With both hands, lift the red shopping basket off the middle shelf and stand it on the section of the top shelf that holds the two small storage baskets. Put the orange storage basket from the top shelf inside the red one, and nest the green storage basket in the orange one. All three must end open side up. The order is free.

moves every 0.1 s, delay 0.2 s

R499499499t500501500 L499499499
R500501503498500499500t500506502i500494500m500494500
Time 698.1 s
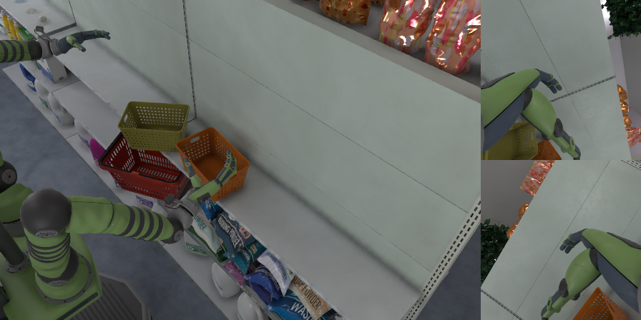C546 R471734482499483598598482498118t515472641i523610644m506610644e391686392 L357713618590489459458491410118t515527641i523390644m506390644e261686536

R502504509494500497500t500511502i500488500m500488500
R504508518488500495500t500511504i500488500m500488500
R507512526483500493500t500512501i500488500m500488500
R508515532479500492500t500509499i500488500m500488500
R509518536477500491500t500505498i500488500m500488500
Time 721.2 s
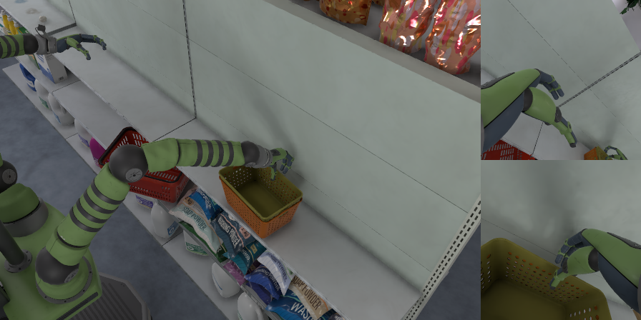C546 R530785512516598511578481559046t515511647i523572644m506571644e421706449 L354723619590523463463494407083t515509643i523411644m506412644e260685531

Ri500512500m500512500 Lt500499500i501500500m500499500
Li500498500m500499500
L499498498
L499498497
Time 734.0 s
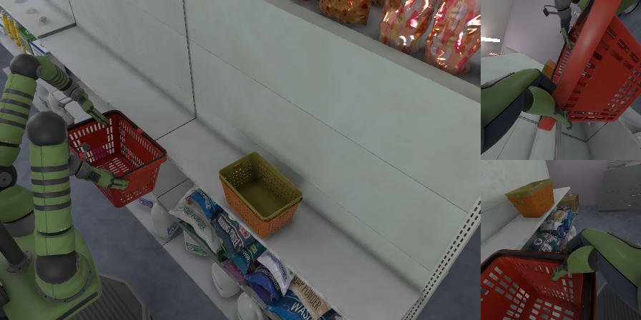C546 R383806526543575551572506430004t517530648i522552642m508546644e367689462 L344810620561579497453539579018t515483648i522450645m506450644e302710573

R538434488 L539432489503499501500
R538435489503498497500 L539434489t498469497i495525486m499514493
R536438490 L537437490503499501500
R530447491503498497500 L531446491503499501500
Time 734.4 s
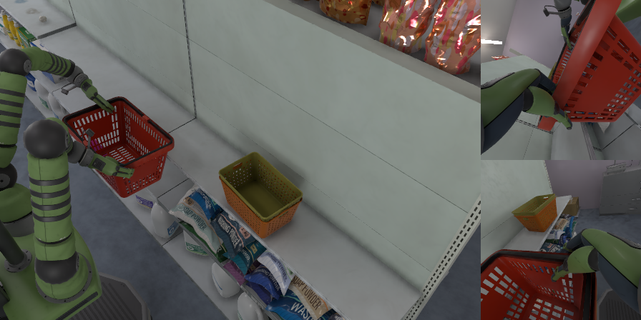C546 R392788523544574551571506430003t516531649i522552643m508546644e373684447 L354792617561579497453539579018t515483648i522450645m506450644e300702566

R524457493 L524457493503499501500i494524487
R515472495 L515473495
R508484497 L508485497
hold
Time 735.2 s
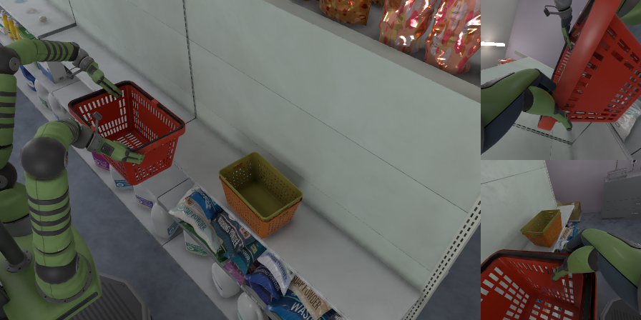C546 R405768520545572552571505430003t516531649i522552643m508546644e379681429 L367771614563578498454539580020t515485648i524450645m505450644e297695557

R510498499503498499500 L511499499503499502500
R522498500503498498500 L524498500t498468498m500513494
R539498501504498497500 L540497501504499501500
R552498502504497497500t494527494m497482491 L553496502504499500500e529508501
R561499503505497497500 L563495503505500500500
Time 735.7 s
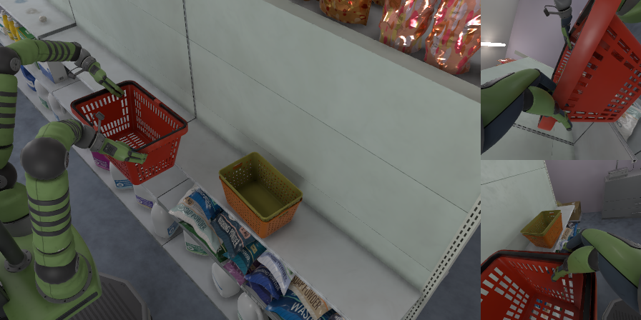C546 R410768520546572553571506430003t516531649i523553643m508546644e381681428 L372770614563577499454539580020t515485648i524450645m506450644e300696557

R567499503504497497500 L568496503505499500500
R569500503504497496500 L570496504505499500500
R570501504504498496500t495528495m499483492 L571498504504499500500
R570502504504498496500 L571499504504499500500
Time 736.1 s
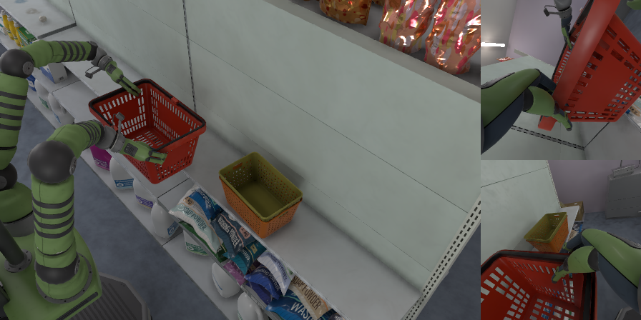C546 R430768521547569554572506430006t515529648i523553643m506546644e386682427 L392769615565576501455538581020t514485648i524450645m506450644e310700559

R571503504 L571500505504499500500
R571503505504497497500 L570501504504499500500
R569505505504497497500 L568503504504499500500
R559512504 L558511504
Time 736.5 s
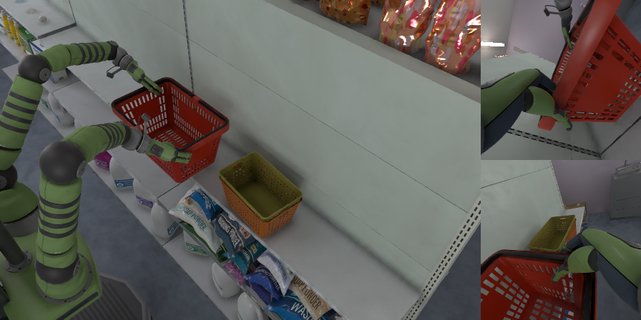C546 R452769522549567555571506430006t515528648i523553643m507546644e391684428 L414769617567574502456538582020t514485648i524450645m506450644e322708561

R545520503503497497500e513508519 L546519503
R528525501 L528525501503499501500
R514525501 L514525501
R505517500 L505519500
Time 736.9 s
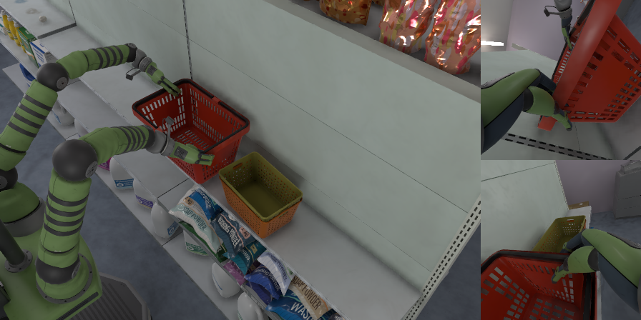C546 R468774523550566557572506430006t515528648i523553643m507546644e395686434 L431774618568573503457537582020t514485648i524450645m506450644e332717564

hold
hold
R499500499
hold
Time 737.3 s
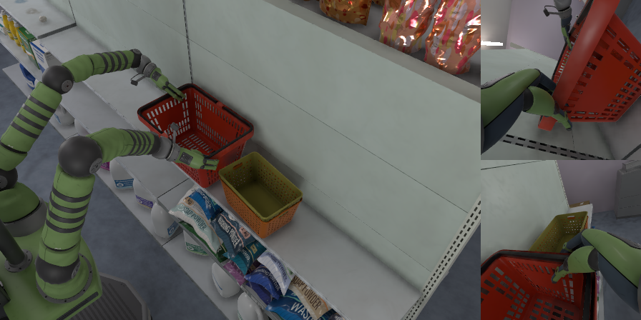C546 R469779523550566557572505431006t515528648i523553643m507546644e397687437 L432778618569573503457537582020t514485648i524450645m506450644e334719565

hold
R500500500t497522497i499490496m498487493 L498500500t499477500i495518492m500510496
R500500499t499507500i500496499m499495498 Lt500492501i498506498m500503499
Rt500499500i500501500m500501500 L497499501t500501500i501500500m499500500
R500499497t499499500 L497499501t500502500i501499500m499499500
R501498497t499499500i500501500m501502500 L497498501t500502499i500499499m500499499
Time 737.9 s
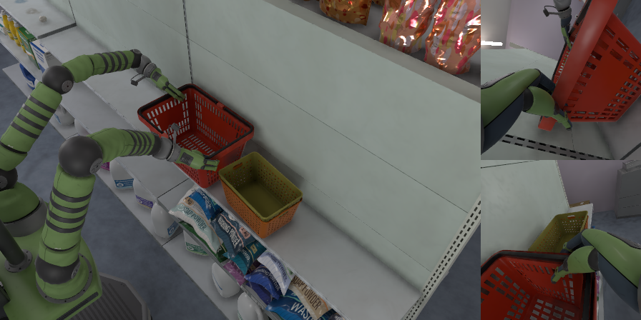C546 R470779523550565557572506431009t517526648i523555644m507547644e397687437 L432779618568573504457536582022t515486648i523448645m506449645e334719565

Rt499499500i500501500m500502500 L497498502t500502500i500499499m500498499
R502498497t499495500i500505500m500507500 L496498502t500506499i500495499m500494499
R501498497t498487498i501512499m500510498 Lt500512498i501484498m500483499
R501498497t498479497i501518499m499520499 L496498501t500516497i498477497m500474498
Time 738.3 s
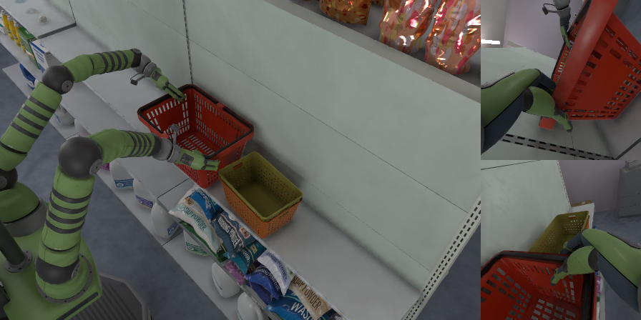C546 R470779523549565558573506432017t516522648i522558644m507551644e397687436 L432779618567574505456535583031t515489648i524443645m506444645e334719565

R500498497t499478496i501517499m499518500 L497498500t500518496i498474497
R501498497t500491499i500506500m499513501 L497499501t500516500i499481500m500482500
R501496497t501502500i500499500 L498498501t501512500i500485501m500485500
R500486496t500507501 L497492500t501519495i500486501m500483500
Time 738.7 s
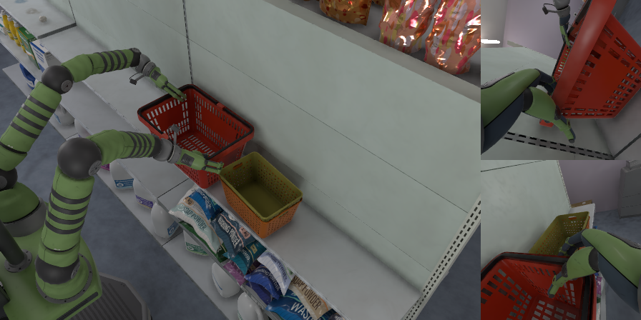C546 R471778522549564559573506432059t514500645i523577643m506572644e397687435 L431779619567574505455535583079t514509645i523414642m506417643e333719565

R498475495t500506501 L497484498t500515495i500485500m500483500
R496462494 L496475497i500485500m500484500
R498456493500498500500i500499500 L495469496t500503499i500490500
R509461492498493498500t500501500 L494466496
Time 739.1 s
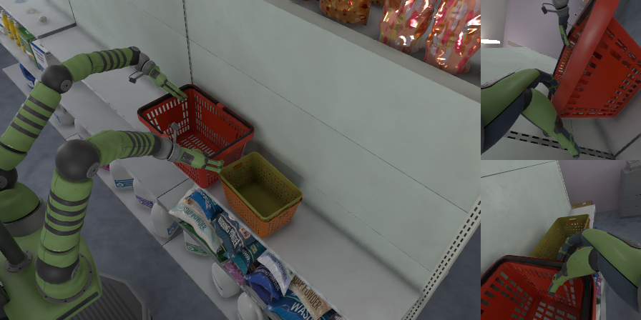C546 R470772521549564559573506432051t515507646i523574643m506573644e396685431 L430775619567574505456535583117t515527641i523394644m506394644e333718564

R523472491496487497500 L493465495
R536487491493481496500 L488464493
R543498491492478495500 L481465491
R545504492490477494500 L471471488
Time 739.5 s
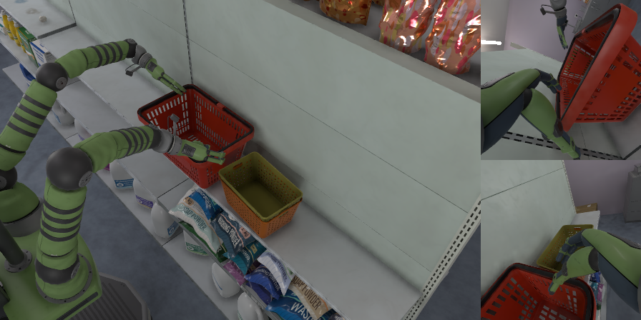C546 R475763519544565562580502440050t515508646i523573643m506573644e395684422 L428765618567574505455535583118t515528641i523390644m506390644e330714562

R544507493490477494500 L462477486
R543508494488478493500 L456482484
R542508494488478493500 L453484483
R540507495487479493500 L452485482
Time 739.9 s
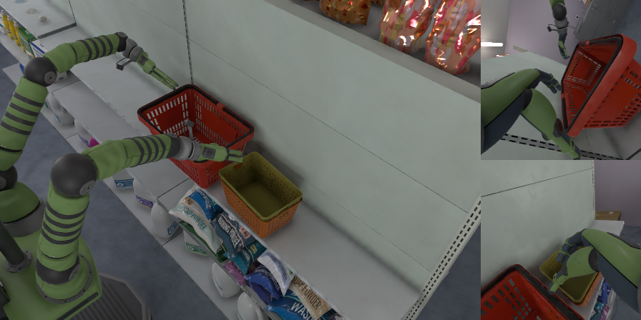C546 R488765517533570563592491462050t515508646i523573643m506573644e399686420 L418757615567574505455535583118t515528641i523390644m506390644e322705558

R538506495487479493500 L452485482
R536506495486480492500 L452485482
R535506496485480492500 L452485483
R534506496485481492500 L452485483
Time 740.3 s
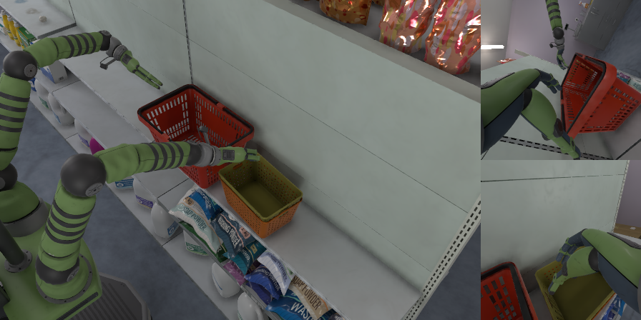C546 R500768515524577559597481485050t515508646i523573643m506573644e404688422 L404753610567574505455535583118t515528641i523390644m506390644e309696553

R533506498484481492500 L452485483
R532505498484482492500 L452485483
R530504499483482492500 L452485483
R528502499483482492500e495512557 L452486483
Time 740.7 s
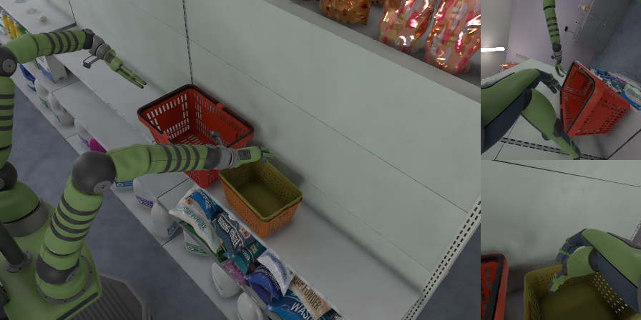C546 R511771514519585550596473509050t515508646i523573643m506573644e408691429 L389748605567574505455535583118t515528641i523390644m506390644e296690548

R527500499482482492500 L452486483
R527501499482483492500 L452485483
R526502499482484492500 L453485483
R525504499482485493500 L457486484
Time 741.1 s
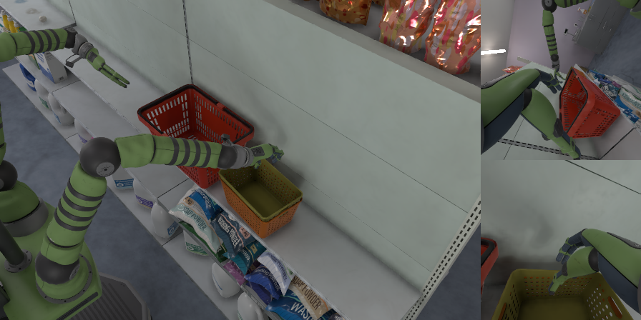C546 R518772513518591538590470530050t515508646i523573643m506573644e407693442 L376745601567574505455535583118t515528641i523390644m506390644e286687544

R523504498482485494500 L462488485
R519504499485487495500 L469490488
R515503499488490496500 L476492491
R509502499493494497500 L485495493
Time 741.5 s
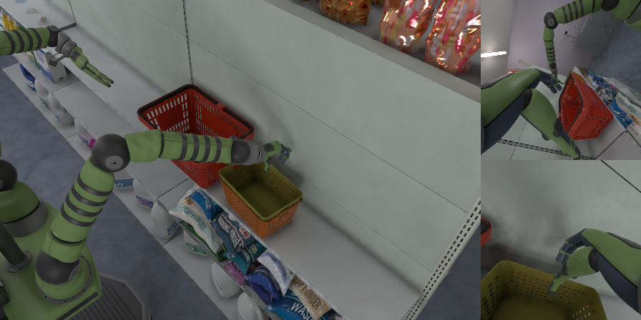C546 R527774512519596521581473553050t515508646i523573643m506573644e411701454 L362741597567574505455535583118t515528641i523390644m506390644e269685538

R504500499496497498500 L492497496
hold
R500499499
L499499499
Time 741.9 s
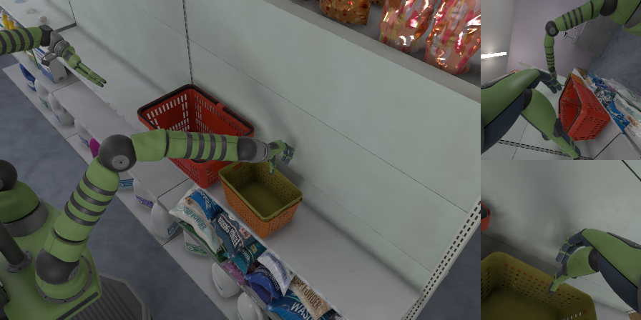C546 R529774511520597516577474559050t515508646i523573643m506573644e413703456 L358740595567574505455535583118t515528641i523390644m506390644e265686537

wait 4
L499499498
hold
hold
L499499499
hold
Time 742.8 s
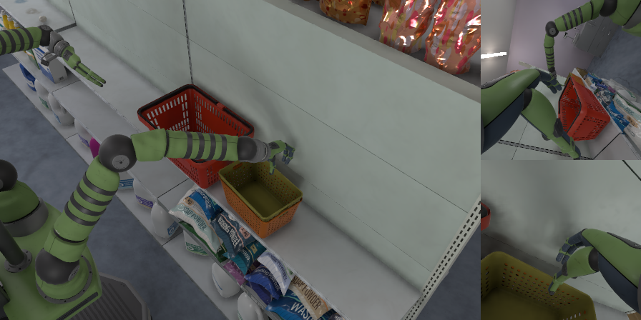C546 R529774512520597516577474559050t515508646i523573643m506573644e413703456 L358740595567574505455535583118t515528641i523390644m506390644e265686537

hold
R499510499t500504500i500496500m500495499
R499521499
R500532498t500505500i500496500m500495500
R500536498t500505500i500496500m500496500
R500536498t500505500i500496500m500496500e514508496
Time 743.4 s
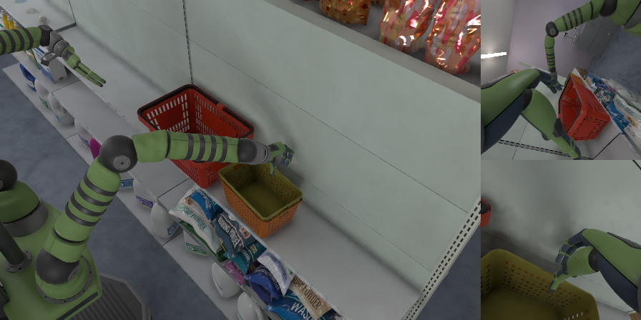C546 R529778512520597516577474559043t515512646i523570643m506569643e414703455 L358740595567574505455535583118t515528641i523390644m506390644e265686537

R499535499t500505500i500496500m500495500e514509495
R499534499t500505500i500496500m500496500e514509495
R499530499t500505500i500496500m500496500
R499521499t500505500i500496500m500495500
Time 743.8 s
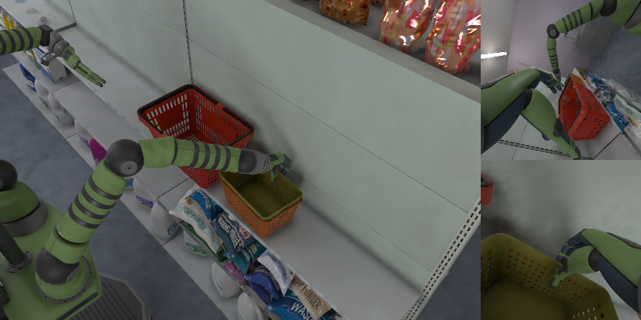C546 R530791511520597516577474559029t515520647i523564643m506563643e419706453 L358740595567574505455535583118t515528641i523390644m506390644e265686537

Rt500505500i500496501
Rt500505500i500496501m500495501
Rt500505500i500495500m500495500
Rt500504500i500494500m500495500
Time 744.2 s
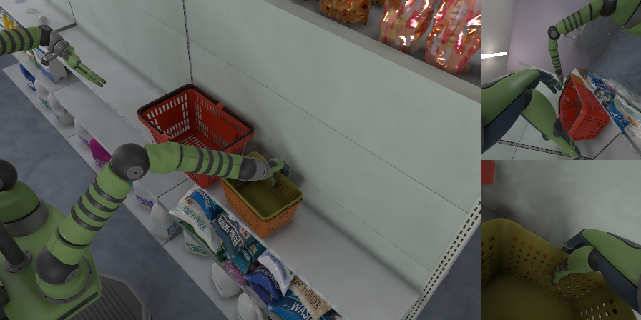C546 R530796511520597515577474559017t515526647i523559644m506557644e422708451 L358739595567574505456535583118t515528641i523390644m506390644e265686537

Rt500504500i500494500m500494500
Rt500504499i500494500m500495500
Ri500494500m500495500
Rt500499500i500494500m500500499
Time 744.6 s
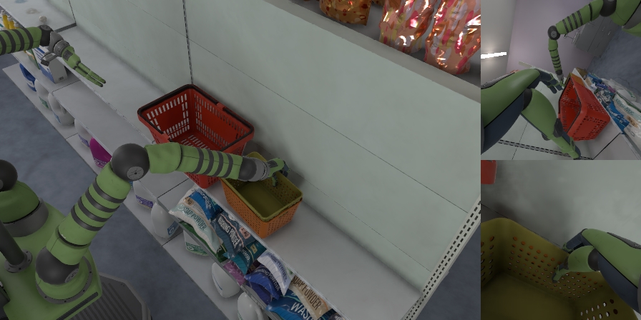C546 R530796511520597516577474559006t515530646i523551644m506551644e422708451 L358740595567574505455535583118t515528641i523390644m506390644e265686537

Rt500502500i499498499m500498499
Rt500508500i498496497m500496498
Rt501516499i498493496m500495498
Rt501519498i498490495m499494497
hold
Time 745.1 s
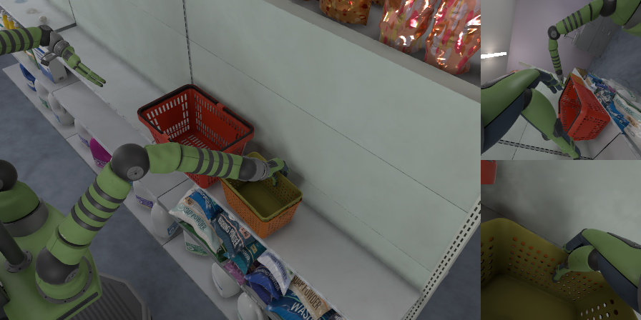C546 R529796511520597516577474559002t515532646i523549644m507550644e422708451 L358740595567574505455535583118t515528641i523390644m506390644e265686537

Rm499493497
R499497499i498489495m500493497
R500487499499500501500
R500474499498500503500
R500457500497500504500
R499443500496500505500
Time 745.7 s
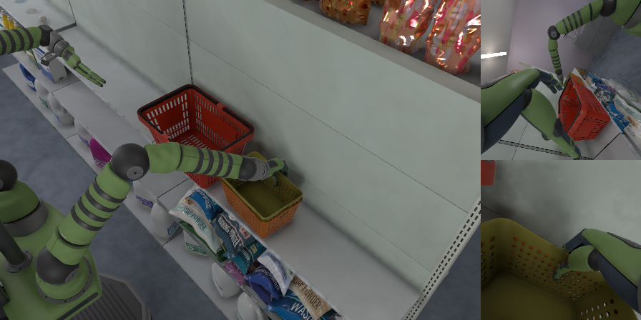C546 R530794511520597515577475559001t515533646i524549644m506550644e420707453 L358739595567574505455535583118t515528641i523390644m506390644e265686537

R499432500496500505500
R499426500496500504500e485500518
R499424499e490500512
R498423499e494499507
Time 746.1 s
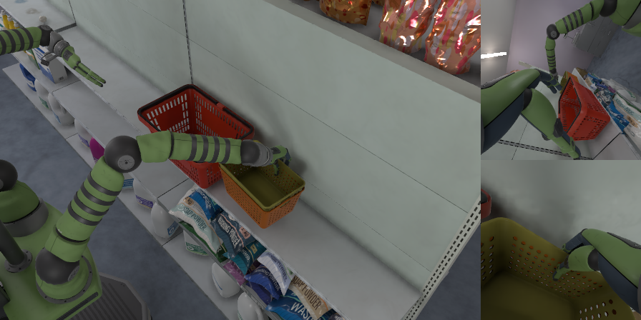C546 R530776512515598512578480560001t515533646i524549644m506550645e415706459 L358740595567574505455535583118t515528641i523390644m506390644e264686537

R496424501e497499503
R492426506499499501500e499500502
R483432515e496500505
R472441526e490499509
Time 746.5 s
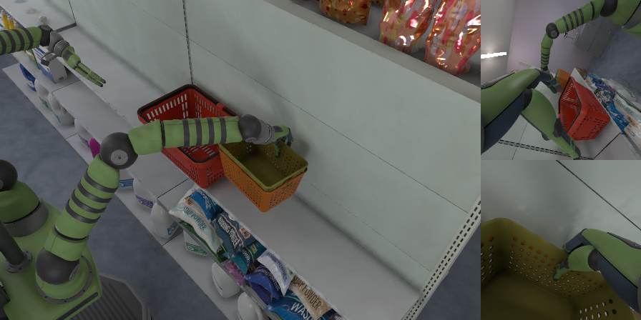C546 R529753512514598511578482560001t515533646i524549644m506550645e412705460 L358739595567574505456535583118t515528641i523390644m506390644e264686537

R461457537500498501500e480496513 L499500499
R454471544e473495517
R449484548t503516499e468495520
R447492550500498500500e466496522
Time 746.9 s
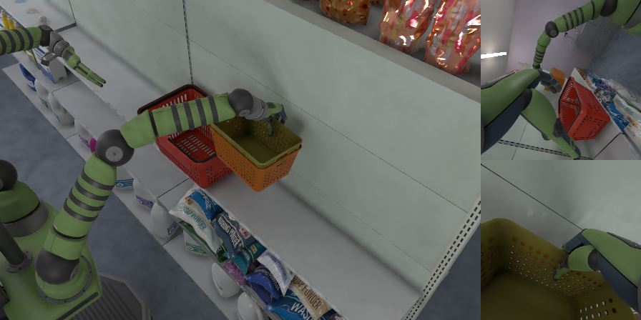C546 R520738522514598511577482561001t515533646i524549644m506550645e407704463 L358740595567574505455535583118t515528641i523390644m506390644e265686537

R446496551499498501500
R446498551499498501500
R446498551499498501500
R447499551
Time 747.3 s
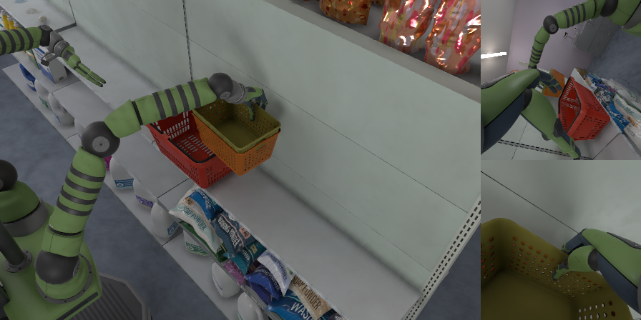C546 R506736537514598512576482563001t516534647i524550644m506550645e399702468 L358740595567574505455535583118t515528641i523390644m506390644e265686537

R447499551499498501500
R447499551e472511523
R446498551500498501500e473513524
R446498550500498501500
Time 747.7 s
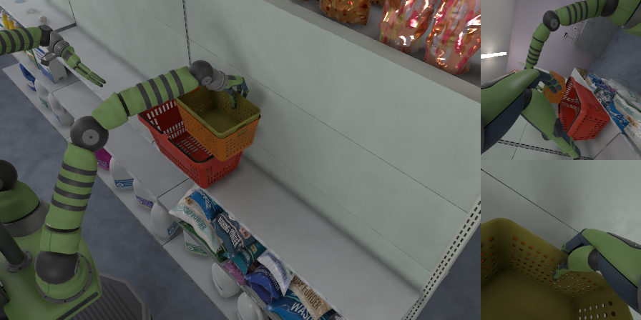C546 R488736555513598511575483564001t516534647i524550644m506550645e387704477 L358740595567574505455535583118t515528641i523390644m506390644e265686537

R448498549
R451499546500498501500
R458499539
R467499530
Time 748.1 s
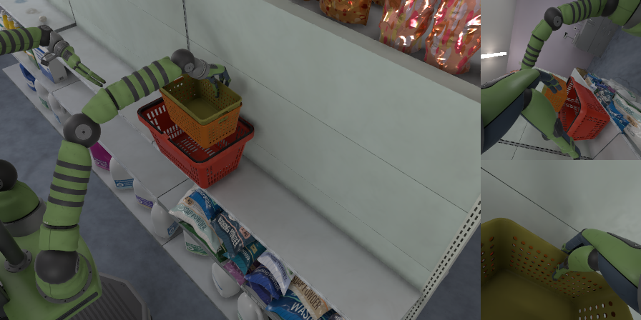C546 R472736571513598512574483565001t516534647i524550644m506550645e379708484 L358740595567574505455535583118t515528641i523390644m506390644e265686537

R479498518
hold
R496498502
hold
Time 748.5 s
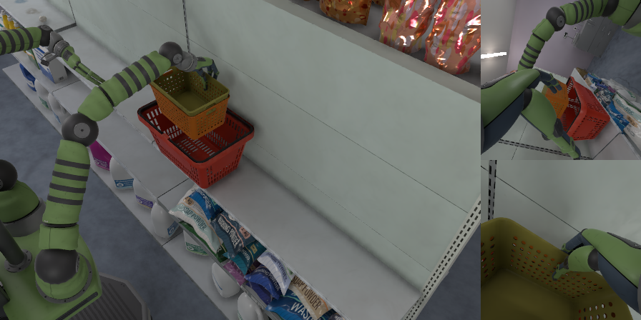C546 R464736580513598512573483566001t516534647i524550644m506550645e377710487 L358740595567574505455535583118t515528641i523390644m506390644e265686537

hold
hold
hold
hold
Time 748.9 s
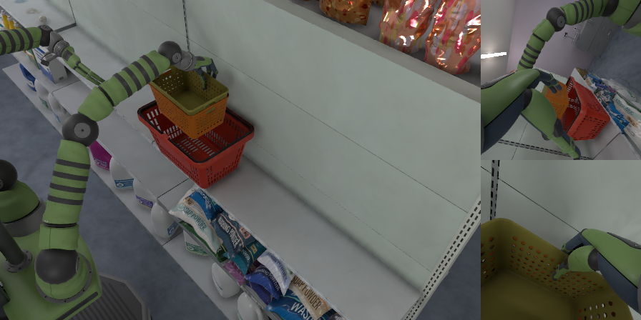C546 R464736580513598512573483566001t516534647i524550644m506550645e377711487 L358740595567574505456535583118t515528641i523390644m506390644e265686537

R499498496
hold
hold
hold
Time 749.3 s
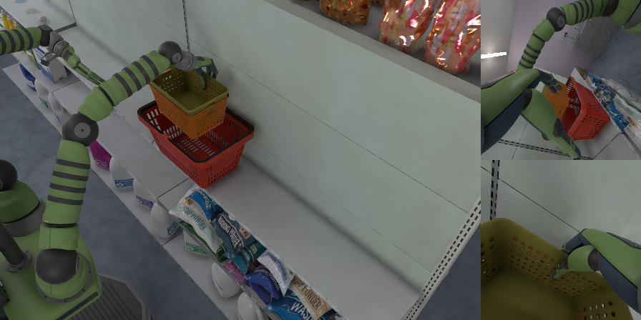C546 R464736580513598512573483566001t516534647i524550644m506550645e377710487 L358740595567574505455535583118t515528641i523390644m506390644e265686537

hold
hold
R500509498499500501500
R500521498498499501500t501516497
R500537498497499501500e489506506
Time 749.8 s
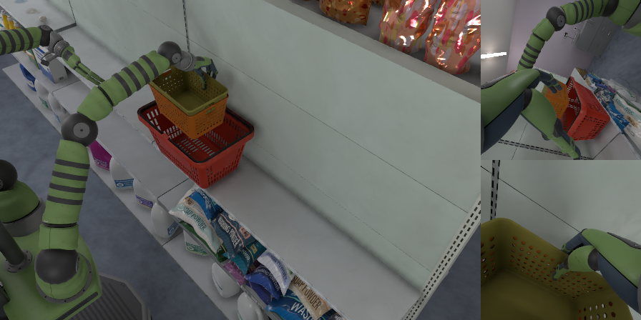C546 R464736580513598512573483566001t516534647i524550644m506550645e377710487 L358740595567574505456535583118t515528641i523390644m506390644e265686537

R501546498497499501500e487508507
R500553497497499501500
R500556498
R500557497
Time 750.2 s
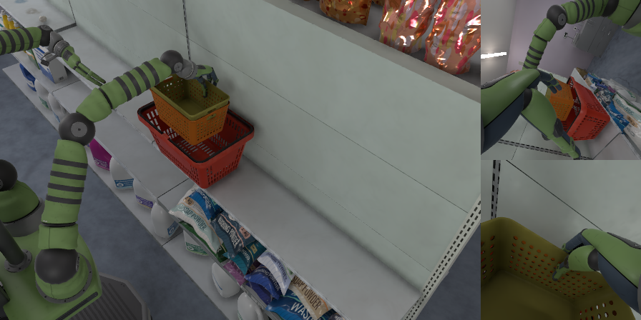C546 R464749580512599510572485567001t515533646i524550644m506550645e373712489 L358740595567574505456535583118t515528641i523390644m506390644e265686537

R500557498
R500557498
R499557498
R499556497e497511509
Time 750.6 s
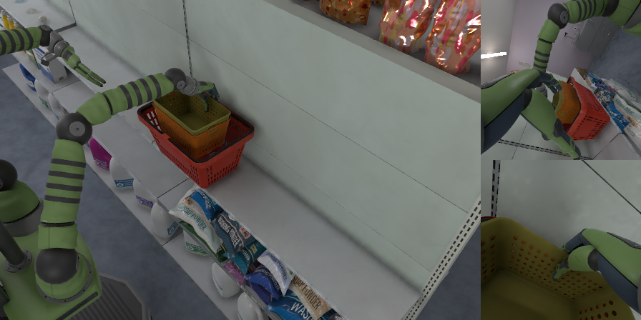C546 R464767580512599509572485568001t515533646i524550644m506550645e371713491 L358740595567574505456535583118t515528641i523390644m506390644e265686537

R499553497
R499545498
R500536498
R500529498
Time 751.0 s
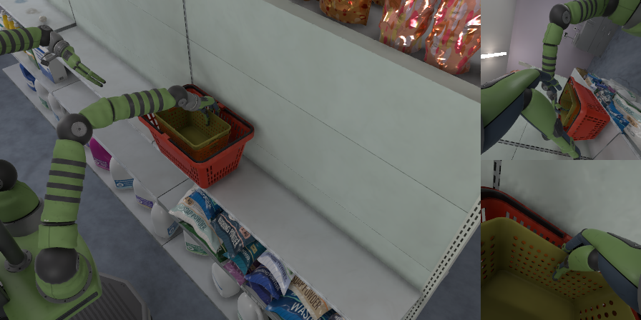C546 R464785580512599509572485568001t515533646i524550644m506550645e370716493 L358740595567574505456535583118t515528641i523390644m506390644e265686537

R500523498
R500515498
hold
hold
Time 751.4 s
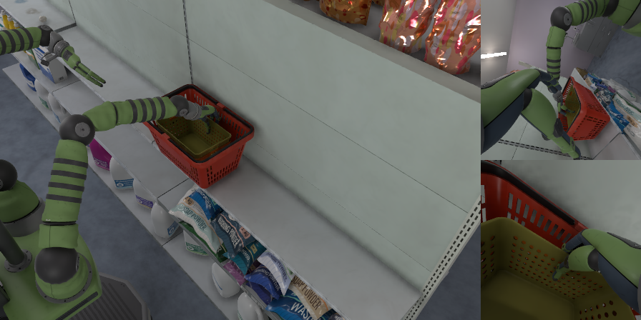C546 R464793579512599509572485568001t515533646i524550644m506550645e371718494 L358740595567574505456535583118t515528641i523390644m506390644e265685537

hold
hold
hold
hold
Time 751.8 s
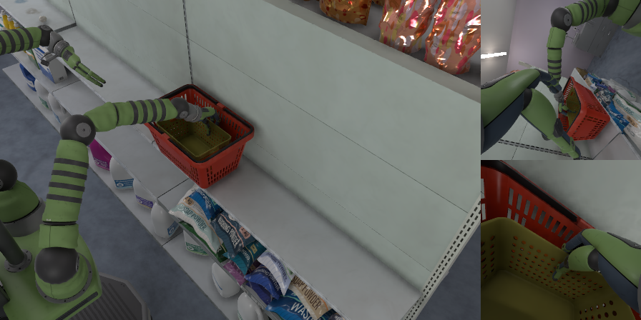C546 R464794579512599509572485568001t515533646i524550644m506550645e371718495 L358740595567574505456535583118t515528641i523390644m506390644e265685537

hold
R500497499
hold
hold
